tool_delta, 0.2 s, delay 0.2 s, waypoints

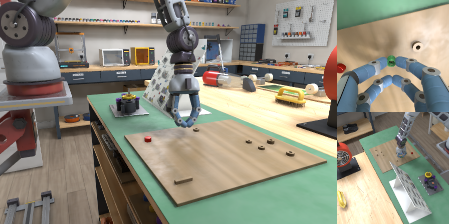R 53 237 728, 4 98 -20, 97 1 24, 11, tips 18 -15 146, 18 11 146, -18 5 147, -18 -8 146. Base. Camera 289, 0 27 96, 100 0 0

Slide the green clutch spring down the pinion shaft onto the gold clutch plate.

R500497470500500500489t500504498i500494498m500493497r500507497 B500501500
